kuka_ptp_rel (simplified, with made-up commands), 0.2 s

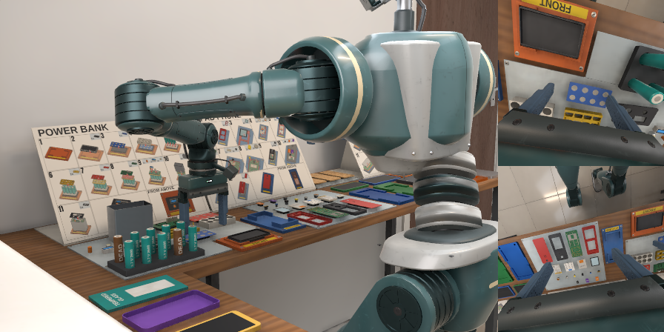R joints 90 44 -76 125 -82 101 -98, 347 -140 217, 0 0 -100, 0 100 0, 110. L joints 85 45 -104 105 81 -74 62, 436 189 35, 0 0 -100, 0 100 0, 97. Torso joints 346. Base. Camera -625 949 402, 75 -64 -17, -65 -76 -2

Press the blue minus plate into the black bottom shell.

L: PTP_REL {A1 -0.32, A2 0.29, A3 0.44, A4 -3.77, A5 0.97, A6 0.29, A7 -4.17}
